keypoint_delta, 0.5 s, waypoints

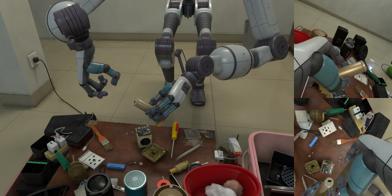R -138 391 695, 75 66 2, -65 74 17, 25, tips 24 27 133, 25 90 135, 8 54 93. L -6 479 694, -83 56 -3, -3 0 100, 25, tips 22 -35 153, 29 -81 154, 6 -80 155. Camera 648, -2 53 85, 100 4 0

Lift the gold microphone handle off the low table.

R563543498505493496503499512t500500500i500500500m500500500 L500501500500500485499500515t504464486i500523492m501515494
